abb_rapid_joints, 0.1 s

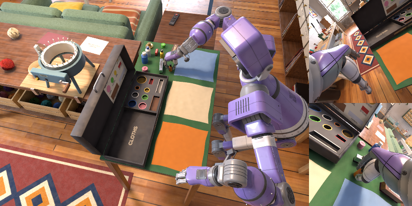R joints 127 67 -95 127 -128 72 -109, 515 -226 37, 0 -1 -100, 100 -6 0, 15, tips 15 32 124, 24 60 125, 7 63 125, -10 40 59. L joints -16 67 97 117 93 -98 5, 325 482 208, 0 0 -100, -100 0 0, 96, tips 15 12 123, 21 -106 124, 4 -106 125, -13 -107 122. Torso joints 268. Base. Camera 401 717 1096, 13 -53 -84, -98 -18 -4
T_ROB_R: MoveAbsJ [126.5,67.0,-95.4,127.3,-127.8,71.5,-109.1], vmax, fine, tool0;
T_ROB_R: g_MoveTo 14.7;
T_ROB_R: Set_thumb [14.9,31.6,124.5];
T_ROB_R: Set_index [23.7,59.6,125.4];
T_ROB_R: Set_middle [6.6,63.1,125.0];
T_ROB_R: Set_ring [-9.7,40.5,58.8];
T_ROB_L: MoveAbsJ [-15.7,66.8,97.2,117.5,93.4,-97.5,4.5], vmax, fine, tool0;
T_ROB_L: g_MoveTo 96.0;
T_ROB_L: Set_thumb [15.0,12.0,123.1];
T_ROB_L: Set_index [21.1,-105.7,124.2];
T_ROB_L: Set_middle [4.0,-106.2,125.3];
T_ROB_L: Set_ring [-12.6,-106.9,121.5];
Set_torso [267.6];
Set_base [0.0,0.0,0.0];

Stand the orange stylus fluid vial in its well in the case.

T_ROB_R: MoveAbsJ [128.5,67.1,-93.7,127.4,-124.7,73.4,-110.6], vmax, fine, tool0;
T_ROB_R: g_MoveTo 0.4;
T_ROB_R: Set_thumb [15.2,39.3,122.4];
T_ROB_R: Set_index [23.5,56.2,124.3];
T_ROB_R: Set_middle [6.5,59.2,123.4];
T_ROB_R: Set_ring [-9.7,41.3,57.4];
Set_base [0.0,-0.1,0.0];
